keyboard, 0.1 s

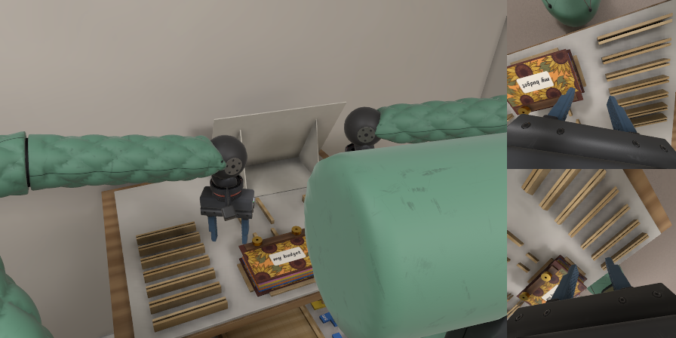R 243 562 763, 0 100 0, 99 0 -13, 50. L -58 578 660, 0 100 1, -99 0 13, 59. Base. Camera 702, 0 52 86, 100 1 0

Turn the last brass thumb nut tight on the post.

L> a12 r4 s9
